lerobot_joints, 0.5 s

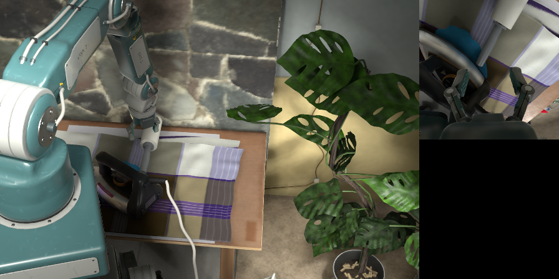R joints 30 85 76 21 12 118, 497 -254 474, 15 0 -99, 21 -98 3, 56. Camera -831 -107 1762, 69 -17 -70, -23 -97 1
{"j1.pos": 29.6, "j2.pos": 85.4, "j3.pos": 76.0, "j4.pos": 21.3, "j5.pos": 11.8, "j6.pos": 117.7, "grip.pos": 80}

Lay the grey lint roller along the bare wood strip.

{"j1.pos": 28.9, "j2.pos": 95.2, "j3.pos": 62.4, "j4.pos": 24.9, "j5.pos": 11.6, "j6.pos": 145.5, "grip.pos": 80}
